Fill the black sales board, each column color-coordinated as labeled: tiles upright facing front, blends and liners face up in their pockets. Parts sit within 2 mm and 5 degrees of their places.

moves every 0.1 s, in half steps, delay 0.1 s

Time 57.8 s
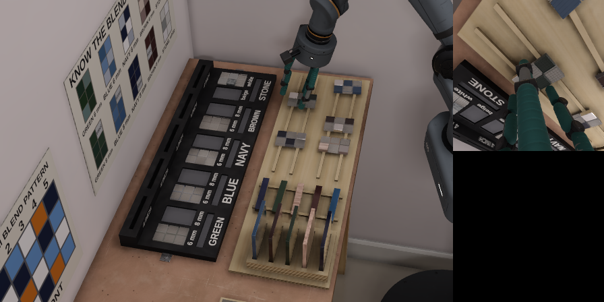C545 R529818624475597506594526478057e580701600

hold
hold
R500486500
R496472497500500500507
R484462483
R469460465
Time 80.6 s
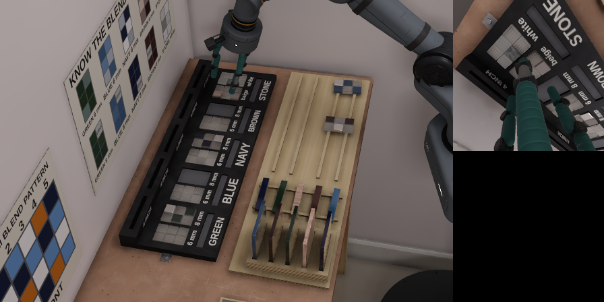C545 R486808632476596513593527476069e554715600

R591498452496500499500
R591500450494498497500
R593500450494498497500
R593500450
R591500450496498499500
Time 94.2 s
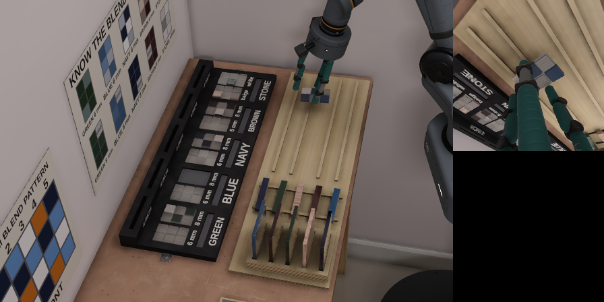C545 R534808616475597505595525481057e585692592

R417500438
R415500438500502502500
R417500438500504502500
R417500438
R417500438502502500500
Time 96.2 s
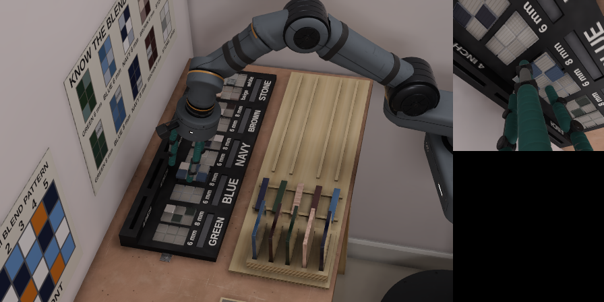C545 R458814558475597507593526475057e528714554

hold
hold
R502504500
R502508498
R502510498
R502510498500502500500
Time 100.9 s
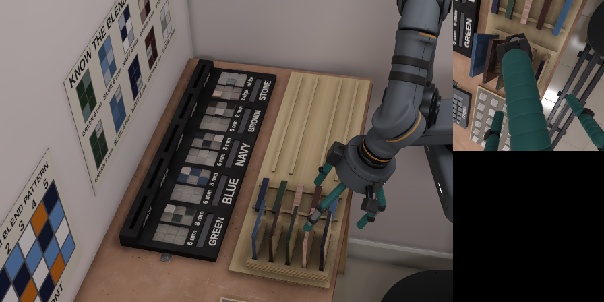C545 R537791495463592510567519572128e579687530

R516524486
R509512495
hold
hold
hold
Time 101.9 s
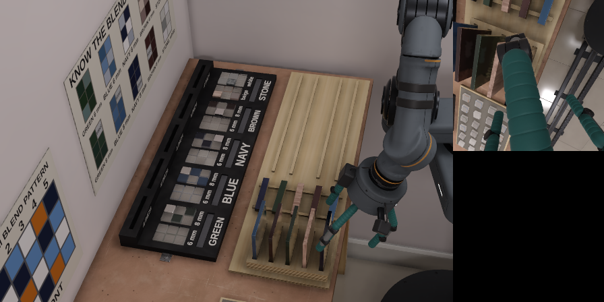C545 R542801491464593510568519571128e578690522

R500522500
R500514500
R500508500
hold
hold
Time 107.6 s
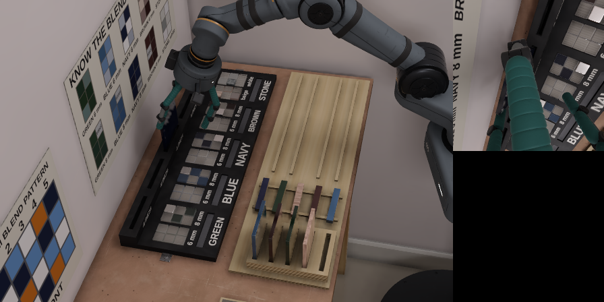C545 R454798584464593509566518572117e537713572

R502510500502500502500
R500510500
R500508500
R500510498
R500510500
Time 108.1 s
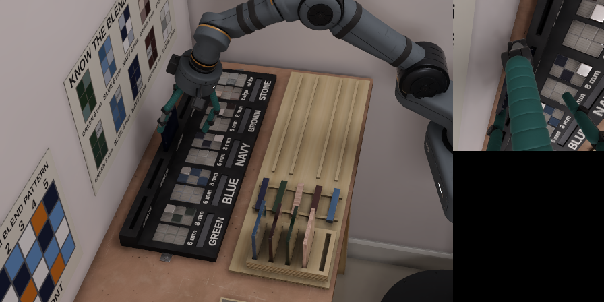C545 R454801584463593510566518573117e537714572

R500510500
R500510500
R500510498
R500510498
R500510498
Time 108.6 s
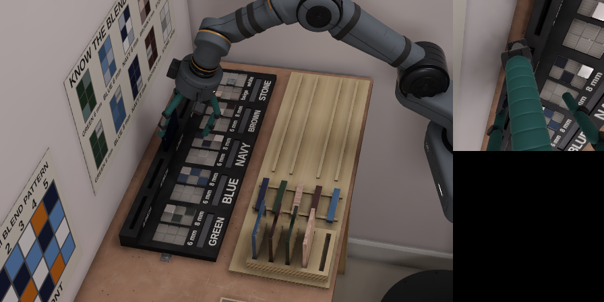C545 R454804584464593510566518572117e536715572

R500508500
R500506500
R500504500
hold
hold
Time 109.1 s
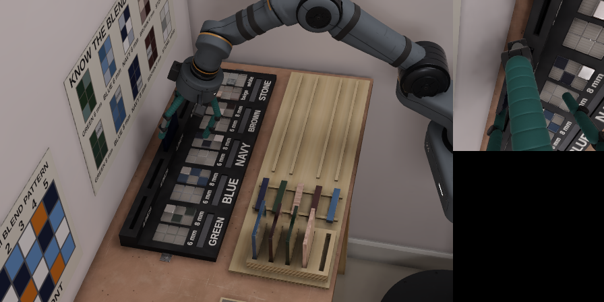C545 R454805584463592510566519572117e536716572

R500500500500500500500
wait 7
R500500500500500500510
R500500500500500500508
hold
hold
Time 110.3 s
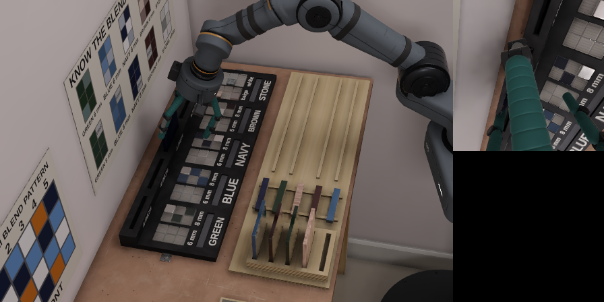C545 R454805584463592510566519572120e536716572

hold
hold
R504490499500500498500
R509478495
R517458495
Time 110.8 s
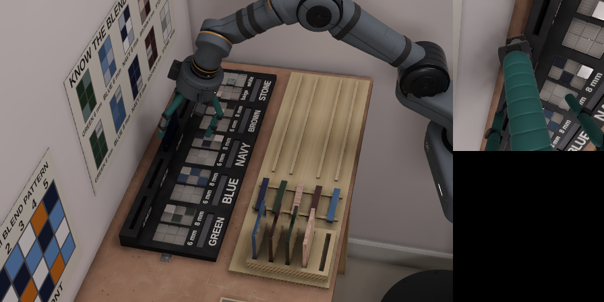C545 R455804584463593510566519572125e537715572

R526444490500500500503
R541436474
R554442454
R561462435
R563484425
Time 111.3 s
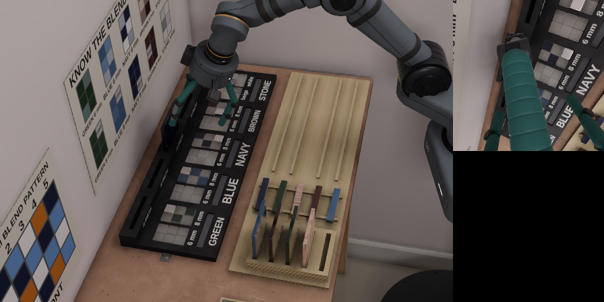C545 R465789576463592510566519572128e547704569

R564496419
R566500417
R566500417
R564498417
R564498419
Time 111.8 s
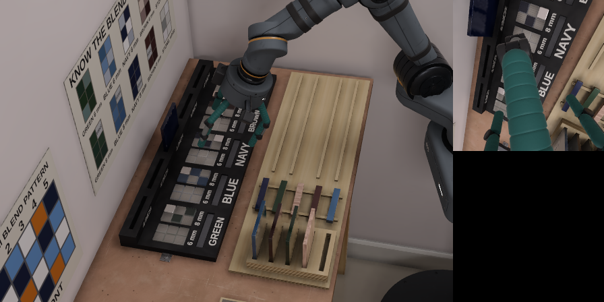C545 R483787555463592510566519572128e561695560

R564498419
R566498419
R566500417
R564500417500502498500
R564498419
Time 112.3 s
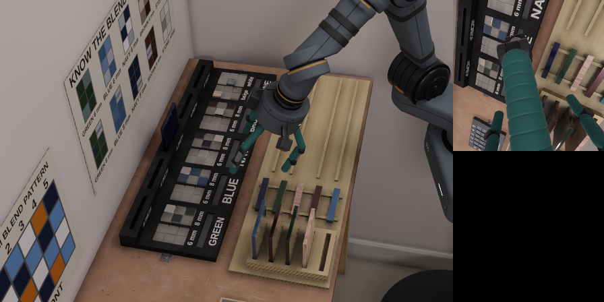C545 R501787532463592510567519572128e571690553

R564498419
R564498419
R564498419
R563502421
R561518423
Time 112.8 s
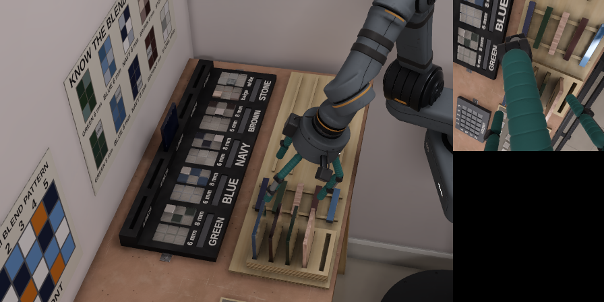C545 R519786510463592510567519571128e576688544

R556534428e496512451
R543542444e497516453
R530542462498500500500
R520534475
R513524484
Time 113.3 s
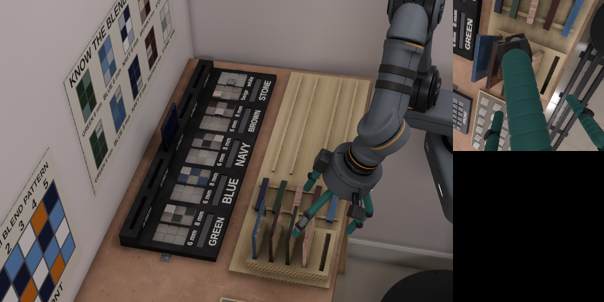C545 R530794495463592511568519571128e576691531

R507512493
hold
hold
hold
hold
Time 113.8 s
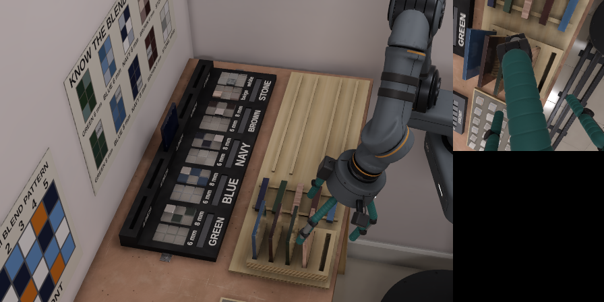C545 R532798493464593510568519571128e576692529

R504512499
R508524499
R506532499
R504532499
R504528501
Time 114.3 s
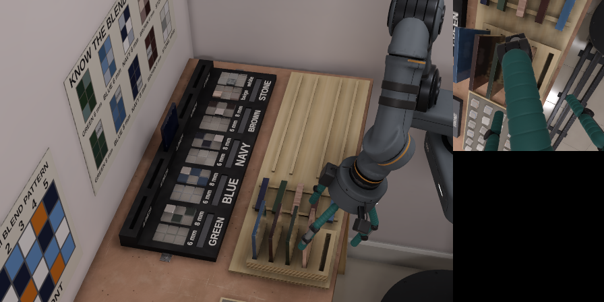C545 R533803493464593510568519571128e575694526

R502520500
R500514500
R500508500
hold
hold
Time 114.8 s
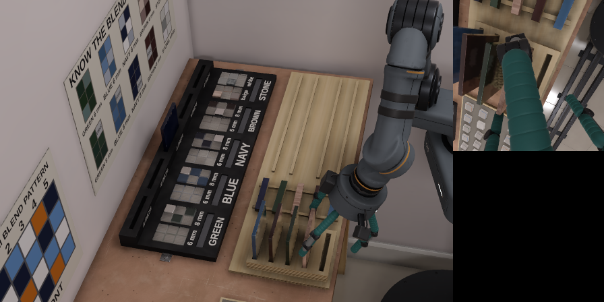C545 R534807493464593510568519571128e574696523

R500500500500500498484
hold
hold
hold
hold
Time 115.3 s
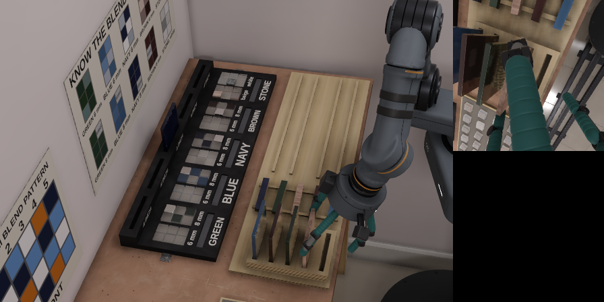C545 R534807493464593510568518571117e574696523

hold
R500500500498500500493
hold
R500502500500500500504
hold
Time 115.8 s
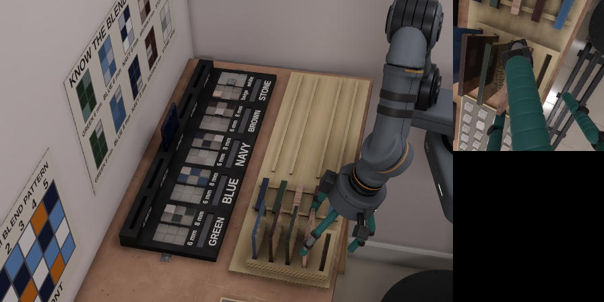C545 R534807493464593510568518571117e574695523

hold
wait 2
R500488500
R500472502
R502454511
R506444523
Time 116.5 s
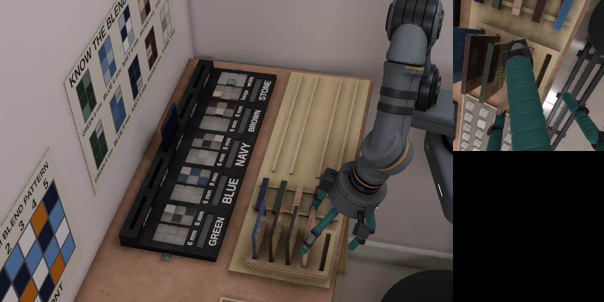C545 R534805493465593510568518571117e575694525

R515458557
R523478587
R526492601
R524498605
R514500603e542494580
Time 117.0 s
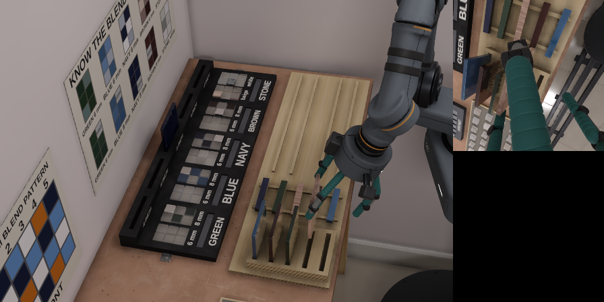C545 R538796511464593509567519572117e582688545

R500500603e545500572
R484500603e541502559
R468500598e531500549
R459498595e520502538
R455498594e511502532
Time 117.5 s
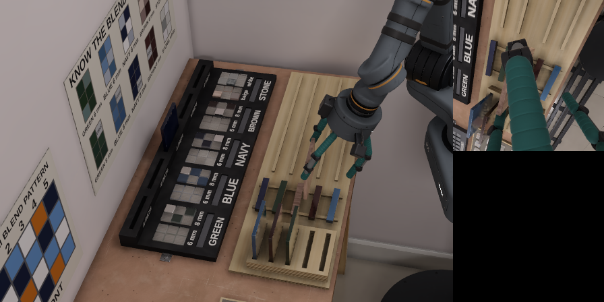C545 R536796539465593509567518571117e592688563

R454498596e502506527
R453496594
R452496596
R453496594500500500500
R453498594
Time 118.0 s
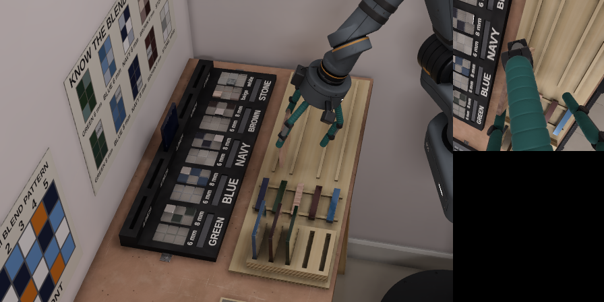C545 R523796565465593509567519571117e592689571

R451496593
R452496596
R452496596
R453498594
R451498593
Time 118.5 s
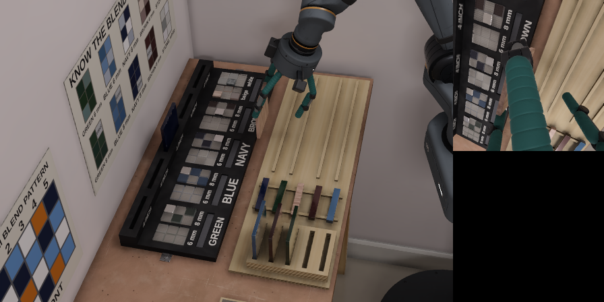C545 R510796591465593509568518571117e583692580

R450498595
R453498594
R453498592
R451498593
R451498593
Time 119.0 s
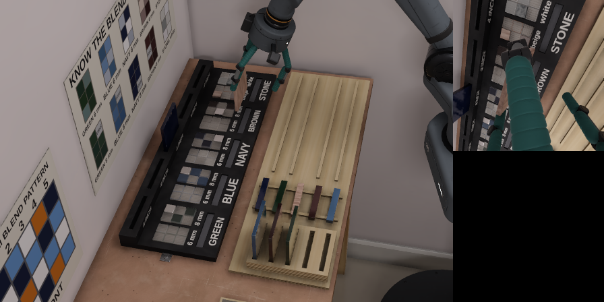C545 R497796617465593509568518571117e572700592

R449498591
R438500581504500503500
R430502570
R429502549
R437502528
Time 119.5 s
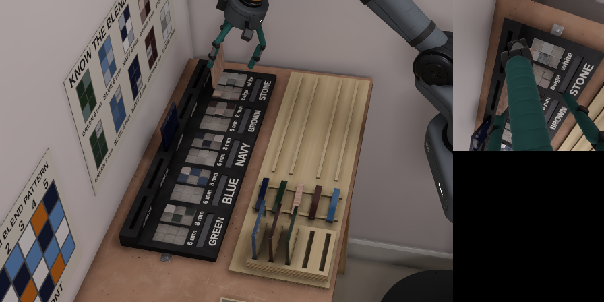C545 R484796639466593509567518572117e557714604

R451500514
R467498507
R483498503
hold
hold
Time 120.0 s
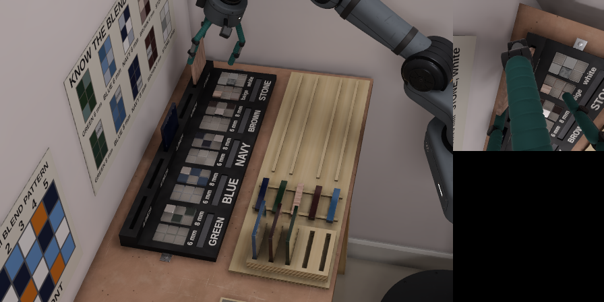C545 R471796645465593510567518572117e546724606

hold
hold
R498504500
R498508500
R498510502
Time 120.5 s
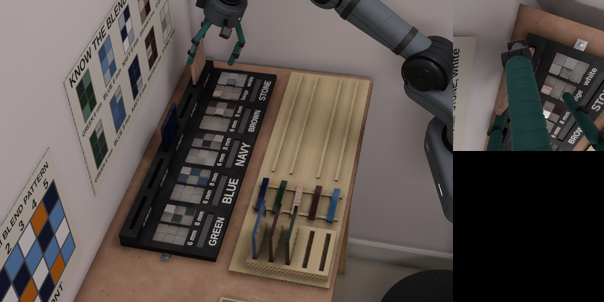C545 R470797645465593510567518572117e546724606

R498510500
R498508500
R500508500
R500510500
R500510500
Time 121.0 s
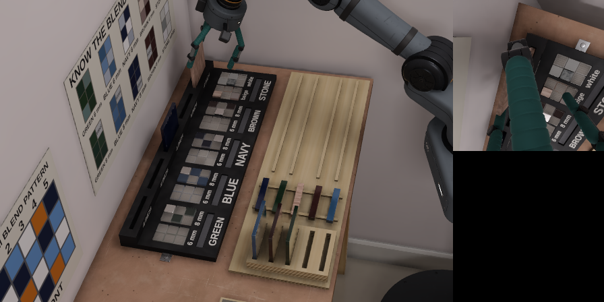C545 R470800646465593510567518572117e546726606

R500510500
R502510500
R502510500
R500508498
R500508498
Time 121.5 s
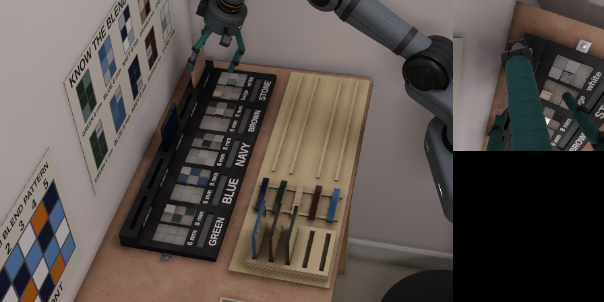C545 R470803646465593510567518572117e546726607

R500510500
R500508500
R500506500
Re503510505
R500506500
